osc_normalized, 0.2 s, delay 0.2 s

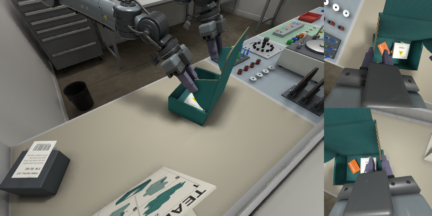R 364 -82 170, 56 31 -77, 49 -87 0, 24. L 283 105 179, 38 12 -92, 30 -95 0, 29. Camera 634 -366 496, -57 33 -75, 55 83 -5

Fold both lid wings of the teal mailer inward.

[0.008, -0.017, 0.000, 0.000, 0.012, -0.043, 1.00, -0.007, 0.021, 0.000, 0.005, 0.010, 0.039, 1.00]
